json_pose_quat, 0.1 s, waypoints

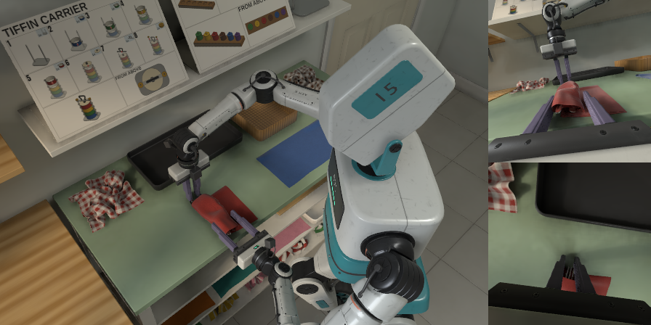R 549 -218 795, 0 0 -100, -74 -67 0, 22. L 436 -112 796, 67 -74 -2, -74 -67 -4, 68. Base. Camera 360 675 1942, 1 -67 -74, -100 -2 0
{"right": {"position": [0.549, -0.218, 0.795], "rotation": [0.002, 0.915, -0.404, 0.000], "gripper": 0.022}, "left": {"position": [0.436, -0.112, 0.796], "rotation": [0.271, 0.648, -0.303, 0.645], "gripper": 0.068}, "base": [0.000, 0.000, 0.000]}

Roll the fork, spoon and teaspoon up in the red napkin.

{"right": {"position": [0.550, -0.219, 0.795], "rotation": [0.000, 0.914, -0.405, 0.000]}, "left": {"position": [0.436, -0.112, 0.793], "rotation": [0.266, 0.646, -0.306, 0.646]}, "base": [0.000, 0.000, 0.001]}
